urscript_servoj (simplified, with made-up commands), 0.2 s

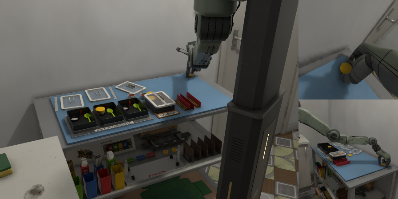R joints 55 49 40 -13 -52 40, 542 -664 851, 21 2 -98, 6 -100 0, 31, tips 20 19 149, 20 86 150, 8 52 90, -13 48 80. Torso joints 643. Base. Camera -414 986 1599, 55 -70 -45, -78 -62 1
servoj([0.9547, 0.8504, 0.6902, -0.2198, -0.9010, 0.7035])
rq_move(187)
set_thumb([0.020, 0.019, 0.149])
set_index([0.020, 0.086, 0.150])
set_middle([0.008, 0.052, 0.090])
set_ring([-0.013, 0.048, 0.080])
set_torso([0.643])
set_base([0.000, 0.000, 0.0000])

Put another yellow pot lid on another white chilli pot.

servoj([0.9542, 0.8483, 0.6847, -0.2254, -0.8913, 0.7072])
rq_move(221)
set_thumb([0.020, 0.023, 0.148])
set_index([0.020, 0.081, 0.150])
set_middle([0.008, 0.052, 0.089])
set_ring([-0.013, 0.048, 0.079])
set_base([0.000, 0.000, -0.0002])
